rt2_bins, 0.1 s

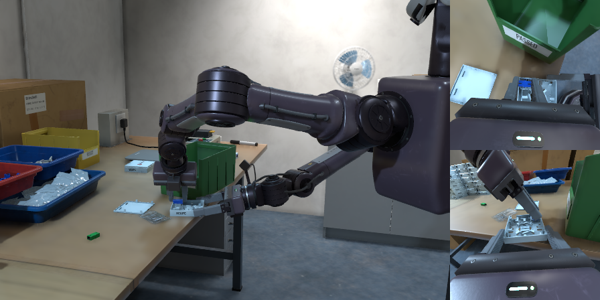R 477 388 14, 49 84 -22, 86 -51 0, 85. L 533 427 32, 48 -27 -84, -50 -86 -1, 27. Camera -578 909 428, 85 -48 -21, -49 -87 1

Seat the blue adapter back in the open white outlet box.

0 128 128 128 128 128 128 71 128 128 128 128 128 128 216
